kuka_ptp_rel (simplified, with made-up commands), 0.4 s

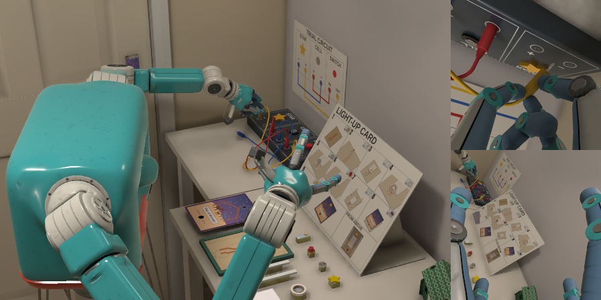R joints 36 46 8 118 106 -66 78, 438 -194 432, 32 94 -11, 94 -33 -12, 126, tips 0 -73 123, 72 0 123, 0 72 123, -72 0 123. L joints -13 70 8 83 53 -33 2, 427 742 94, 71 34 -62, -68 9 -73, 0, tips 0 25 123, 10 0 124, 0 17 79, -6 0 123. Torso joints 458. Base. Camera 290 -1390 1159, 1 87 -50, 100 -2 -2

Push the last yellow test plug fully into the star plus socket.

L: PTP_REL {A1 0.80, A2 -8.41, A3 6.15, A4 1.14, A5 -7.33, A6 0.61, A7 10.89}
